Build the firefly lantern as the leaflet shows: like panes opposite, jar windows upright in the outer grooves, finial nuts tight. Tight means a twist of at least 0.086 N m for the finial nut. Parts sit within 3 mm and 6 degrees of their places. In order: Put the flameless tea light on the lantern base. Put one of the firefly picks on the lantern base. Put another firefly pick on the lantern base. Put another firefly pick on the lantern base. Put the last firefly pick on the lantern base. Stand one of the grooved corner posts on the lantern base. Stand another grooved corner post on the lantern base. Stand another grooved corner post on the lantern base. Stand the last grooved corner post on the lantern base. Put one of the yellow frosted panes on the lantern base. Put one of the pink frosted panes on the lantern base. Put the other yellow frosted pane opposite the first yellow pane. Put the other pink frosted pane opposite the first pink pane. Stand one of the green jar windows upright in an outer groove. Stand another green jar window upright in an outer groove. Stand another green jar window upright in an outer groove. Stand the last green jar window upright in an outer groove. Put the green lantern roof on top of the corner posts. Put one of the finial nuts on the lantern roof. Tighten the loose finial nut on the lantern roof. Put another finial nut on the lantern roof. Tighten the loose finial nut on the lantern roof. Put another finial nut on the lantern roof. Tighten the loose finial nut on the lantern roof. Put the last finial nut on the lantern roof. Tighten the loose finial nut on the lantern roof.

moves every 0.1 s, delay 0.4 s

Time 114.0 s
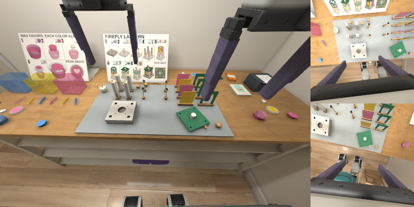C546 R546539292500600500600500503128e611485256 L468536331500600500600500503128e420483274

hold
R500498500 L500498500
R500492500e500492500 L500492500e500492500
R500485500e500484500 L500485500e500484500
R500479500e500480500 L500479500e500480500
R500475500e499479500 L500475500e502479500
R500475500e499479500 L500475500e502479500
R500479500e500480500 L500479500e500480500
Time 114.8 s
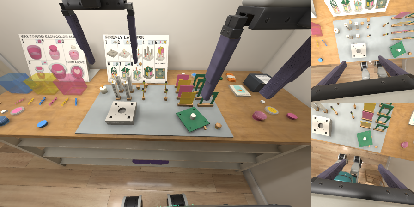C546 R546538292500600500600500503128e610486256 L468536331500600500600500503128e420484274

R500482500e500480500 L500482500e500480500
R500481500e500480500 L500481500e500480500
R500481500e500480500 L500481500e500480500
R500480500e500480500 L500480500e500480500
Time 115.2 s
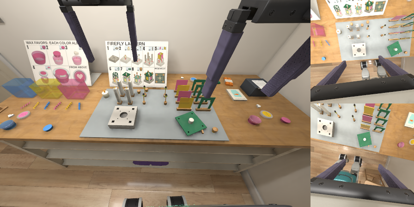C546 R546536292500600500600500503128e610485256 L468534331500600500600500503128e421483274

R500480500e500480500 L500480500e500480500
R500482500e501481500 L500481500e499481500
R500487500e502482501 L500487500e498482501
R500494500e501489501 L500494500e498489500
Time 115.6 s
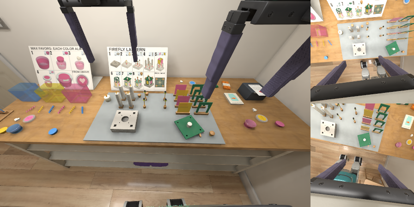C546 R546537292500600500600500503128e610485256 L468535331500600500600500503128e421483274

hold
hold
hold
hold
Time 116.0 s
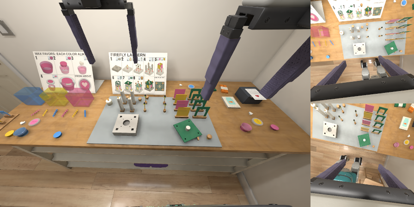C546 R546538292500600500600500503128e610486256 L468536331500600500600500503128e421483274

L491500491
L481500481500499500500
L471499472500497500500
L465499466500496500500
L463499463500495500500e459500467
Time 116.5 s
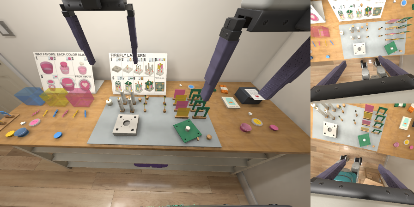C546 R546539292500600500600500503128e611485256 L468536331500600500600500503128e420483274

L462500462499494500500e462502465
L461500462499493500500
L461500462499494500500
L463500464498495501500
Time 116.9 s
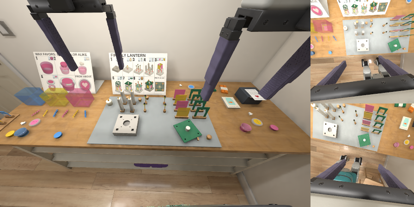C546 R546539292500600500600500503128e611485256 L456536320500600501600500507128e405482265

L466500467498495501500e471522476
L473499473e477522482
L480499480e484516486
L489500490499499501500e493506492
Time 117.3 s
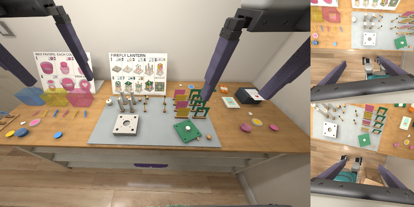C546 R546539292500600500600500503128e611485256 L439536303501600501599499516128e388486249

hold
L500500500
hold
hold
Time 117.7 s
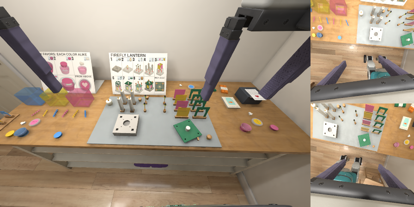C546 R546538292500600500600500503128e611485256 L427536291501600501598499521128e377494240

B500500504
B500500512
B500500521
L499500500 B500500529
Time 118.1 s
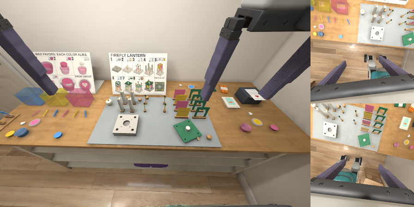C546 R546539292500600500600500503128e611485256 L426536290500600500598500521128e377494239

B500500536
L499500499 B500500544
B500500551
R499500500 B500500557
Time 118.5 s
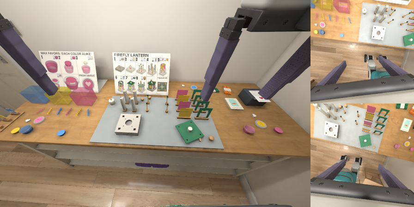C546 R546539292500600500600500503128e610485256 L426536290500600500598500521128e377494239

B500500562
B500500567
B500500572
B500500575
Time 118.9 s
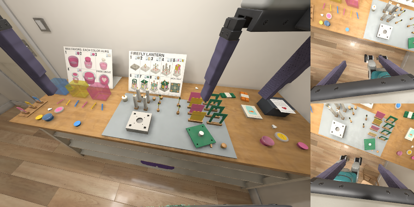C546 R546539292500600500600500503128e610485256 L426536290500600500598500521128e377495239

B500500577
B500500579
B500500580
B500500580
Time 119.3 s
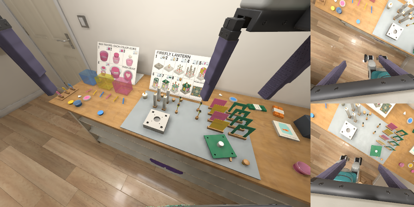C546 R546539292500600500600500503128e610485256 L426536290500600500598500521128e377495239

B500500579
B500500577
B500500574
B500500571
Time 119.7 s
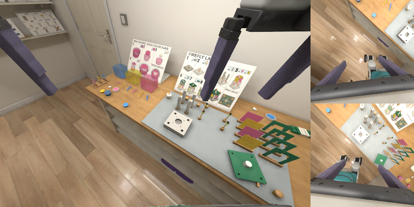C546 R546539292500600500600500503128e610485256 L426536290500600500598500521128e377495239

L500500500500500500500 B500500566
B500500561
B500500555
B500500549
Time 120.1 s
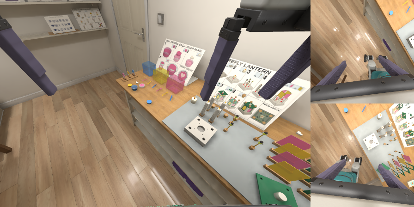C546 R546539292500600500600500503128e610485256 L426536290500600500598500521128e377495239

B500500542
B500500534
B500500526
B500500518
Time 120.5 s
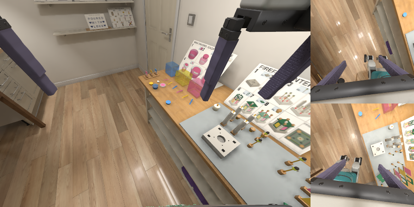C546 R546539292500600500600500503128e610485256 L426536290500600500598500521128e377495239

R501500500 L501500501 B500500510
B503500503
B512500500
B526500500
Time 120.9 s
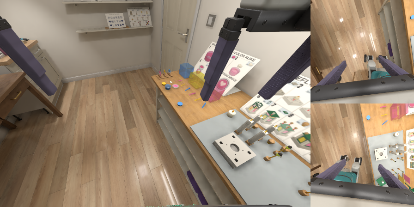C546 R546539292500600500600500503128e610485256 L426536290500600500598500521128e377495239

B539500500
B550500500
B556500501
B559500501
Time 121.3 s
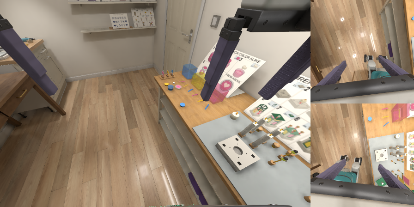C546 R546538292500600500600500503128e610485257 L426536290500600500598500521128e377495240

L500500500 B558500500
B553500500
B544500500
B532500500
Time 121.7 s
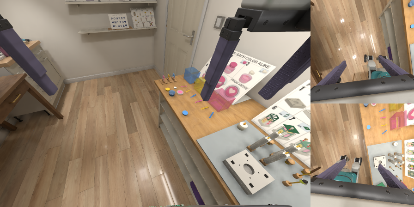C546 R546539292500600500600500503128e611485256 L426536290500600500598500521128e377495239

B519500500
B507500499
B500500493
B498500483
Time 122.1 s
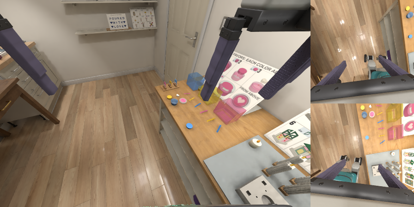C546 R546539292500600500600500503128e611485256 L426537290500600500598500521128e377494239

B499500473
R501500501 L501500502 B500500463
R501500500 B501500453
B501500444
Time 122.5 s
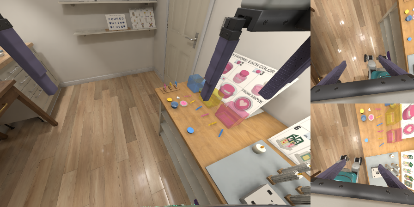C546 R546539292500600500600500503128e611485256 L426536290500600500598500521128e377495239

B501500438
L501500500 B500500433
B500500428
B500500424
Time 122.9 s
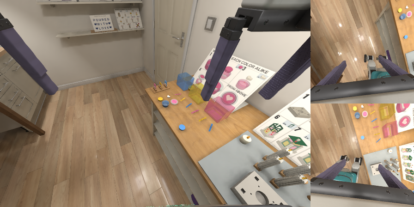C546 R546538292500600500600500503128e611485256 L426536290500600500598500521128e377494240

R501500500 L500500500500501500500 B500500423
B500500423
B500500425
B500500427
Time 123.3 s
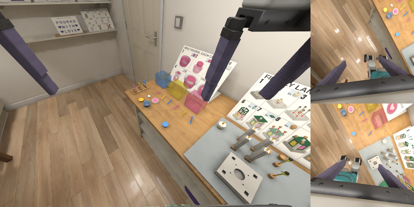C546 R546539292500600500600500503128e611485256 L426536290500600500598500521128e377494240

B500500432
B500500437
B500500444
B500500452
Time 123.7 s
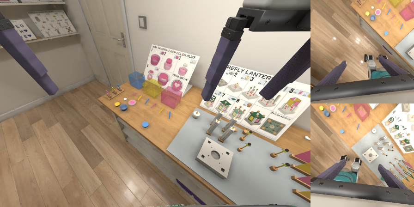C546 R546539292500600500600500503128e611485256 L426536290500600500598500521128e377494240

R499500500 B500500462
B500500471
L499500499 B500500481
B500500491
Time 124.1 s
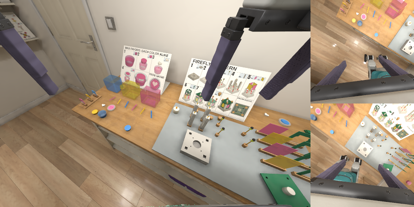C546 R546539292500600500600500503128e611485256 L426536290500600500598500521128e377494240

R499500500
L499500500500499500500
hold
hold
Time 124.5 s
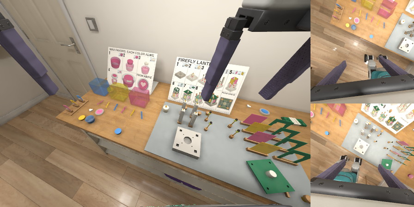C546 R546539292500600500600500503128e611485256 L426536290500600500598500521128e377494240

R496509509500500500460
R492519520500501500460
R489528530500504500460
R486534536500506500500e483503524
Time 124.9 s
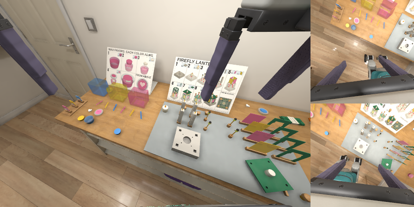C546 R546539292500600500600500503128e611485256 L426536290500600500598500521128e377495240

R485537538501508500460e480504525
R484538538501509500468e479507527
R484538539501509501500e478509528
R485538540501510501500e477511527
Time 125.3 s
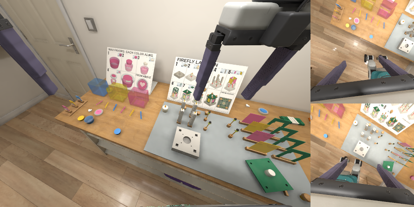C546 R543546300500600500600500500107e607486262 L426536290500600500598500521128e377495240

R485537540501511500500
R484537539501512500500
R484537539502511501500
R484538540502511501500
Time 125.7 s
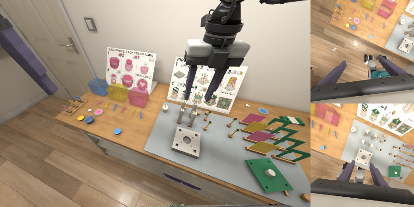C546 R536563317500600499599500488056e597489275 L426536290500600500598500521128e377494240

R485538540501511500500
R484538539501509500500e466527521
R485539538501508500500
R485539536502507501500
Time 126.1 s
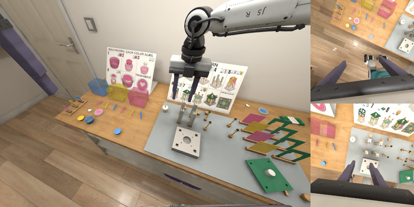C546 R529580334500600499596500471056e585497287 L426536290500600500598500521128e377494240

R488539531502505501500
R490536525501503500500
R493529517
R496521510
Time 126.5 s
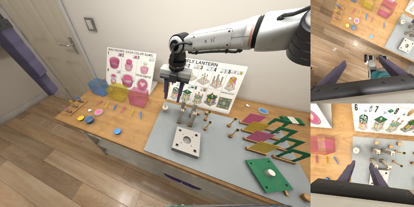C546 R522597351501600499591499458056e570510297 L426536290500600500598500521128e377494240

R499511505
hold
hold
hold
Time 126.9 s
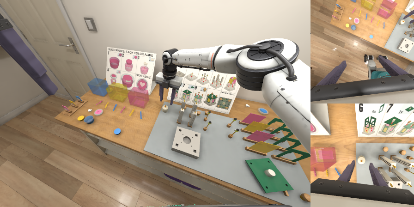C546 R518613361500600499588499453056e558526302 L426536290500600500598500521128e377494239

hold
R500512497
R499524494
R499527496
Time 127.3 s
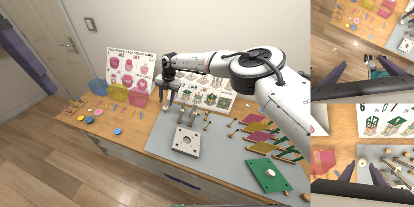C546 R518616363500600500588500453056e557529302 L426536290500600500598500521128e377495240

R499522499
R499513500
hold
hold
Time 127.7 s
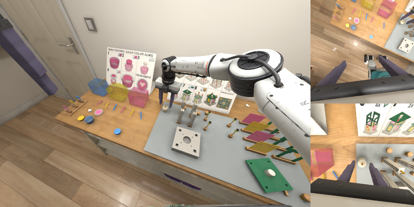C546 R518621361500600500588500453056e557531302 L426536290500600500598500521128e377495240

hold
R500500500501500500475
hold
hold
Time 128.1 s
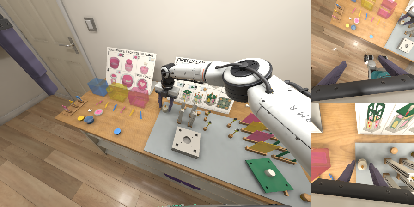C546 R517627361500600500588500453056e556535302 L426536290500600500598500521128e377495240

hold
hold
hold
hold
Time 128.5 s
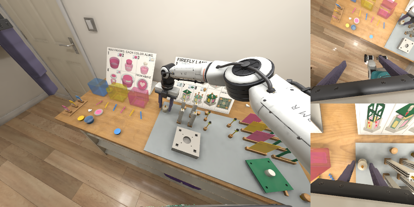C546 R517627361500600501588500453056e557534302 L426536290500600500598500521128e377495240

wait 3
R500492500
R500477500500500500494
R501461500
R501448498
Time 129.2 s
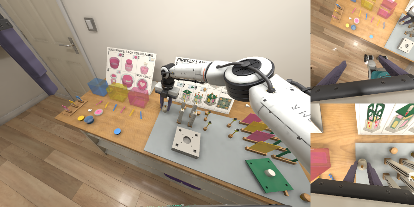C546 R517627361500600501588500453036e557534302 L426536290500600500598500521128e377495240

R504444489499500500500
R510449476
R516461463
R521475452
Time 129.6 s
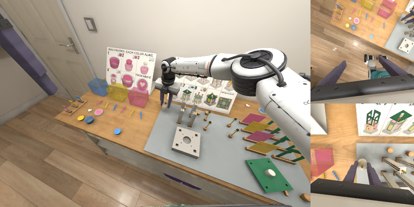C546 R517617361500600501588500453036e559528302 L426536290500600500598500521128e377495240

R524486446
R524494443
R524499443
R524503443e537488475
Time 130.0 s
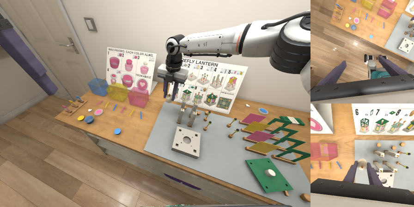C546 R521595352500600501588501453036e571510297 L426536290500600500598500521128e377495240

R523513446e532494478
R521527452e530512487
R515539466e522525499
R507546483e511534510
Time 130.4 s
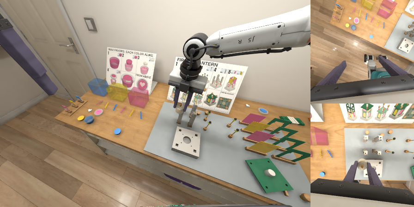C546 R532591327500600502588501453036e592501287 L426536290500600500598500521128e377495240

R502543494
R500533498
R500520499e501515505
hold
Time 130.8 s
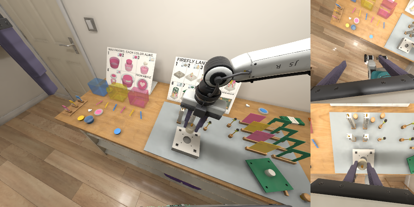C546 R540602307500600501588500453036e604504281 L426536290500600500598500521128e377495240

R500501500
hold
hold
hold
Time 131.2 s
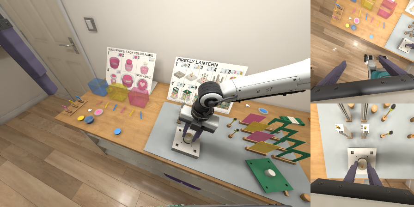C546 R541617305500600500588500453036e604515285 L426536290500600500598500521128e377495240

hold
hold
R500501501
R499502501
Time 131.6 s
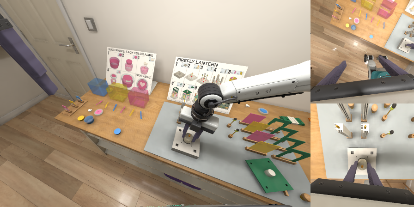C546 R541617305500600500588500453036e605515285 L426536290500600500598500521128e377495240

R499504500
R499505500
R500505501500501501500
R500505501
R500506500500500500500
R500506500
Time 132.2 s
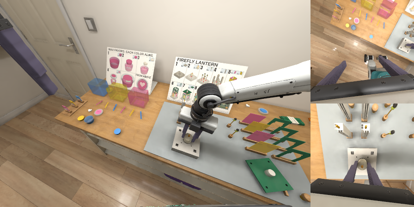C546 R540618305500600500588500453036e604516286 L426536290500600500598500521128e377495240

R500505500
R500504500
hold
hold
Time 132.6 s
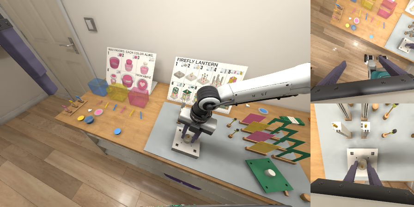C546 R540621306500600500588500452036e604517286 L426536290500600500598500521128e377494240

R500500500500500500514
hold
hold
hold
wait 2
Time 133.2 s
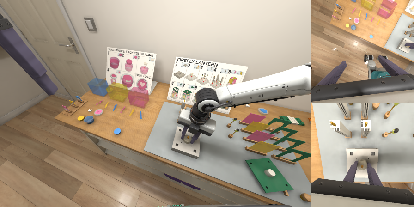C546 R540622306500600500588500452036e604518287 L426536290500600500598500521128e377495240

R500499500
R500488500
R501475500500501500500
R509468505500507500500
R519468511500515500500
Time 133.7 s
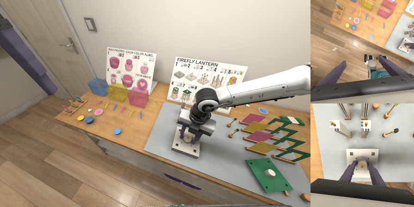C546 R540622306500600500588500452050e604518287 L426536290500600500598500521128e377495240

R525478516500526500500e517491482
R527491517499536500500e516501486
R526499516499540500500e516510489
R525501515500541500500
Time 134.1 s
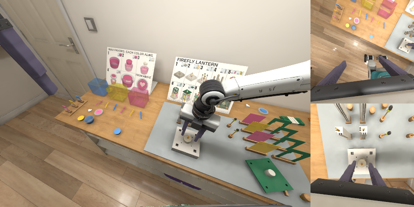C546 R542613307500600500586501448050e607514283 L426536290500600500598500521128e377495240

R525501515500541499500
R524501515500541499500
R524501515500538500500e509510493
R524501515500533500500e509510493
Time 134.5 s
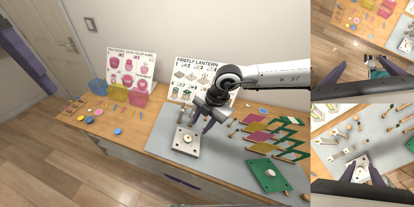C546 R553607313499600500550500414050e615515276 L426536290500600500598500521128e377495240

R522501513500524499500
R518501511500514499500
R511501506501506500500
R504500502
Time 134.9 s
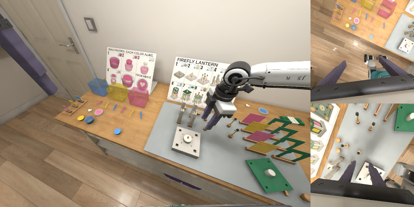C546 R564607320499600500490500400050e619518273 L426536290500600500598500521128e377495240

hold
hold
hold
hold
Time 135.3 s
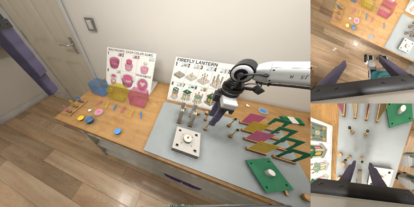C546 R572608325499600500465500406050e621519271 L426536290500600500598500521128e377494240

R500508500499500499500
R500515499
R500516499
R501513499
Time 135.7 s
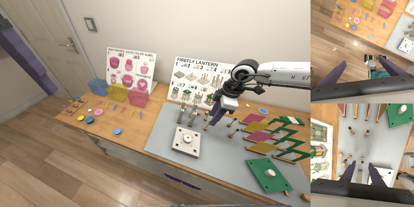C546 R572608325500600501466500406050e621519271 L426536290500600500598500521128e377494240

R500507500
hold
R500500500
hold
